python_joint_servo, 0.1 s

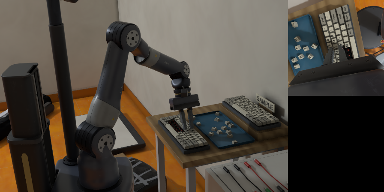R joints -44 31 90 -20 69 123, 398 232 48, 12 -33 -94, -94 -34 0, 18. Torso joints 373. Camera 300 -1347 816, -4 93 -37, 100 2 -6
arm.servo_j([-0.774, 0.542, 1.568, -0.348, 1.205, 2.152])
arm.gripper.move(0.018)
torso.move(0.373)

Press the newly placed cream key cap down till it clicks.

arm.servo_j([-0.773, 0.535, 1.559, -0.342, 1.219, 2.144])
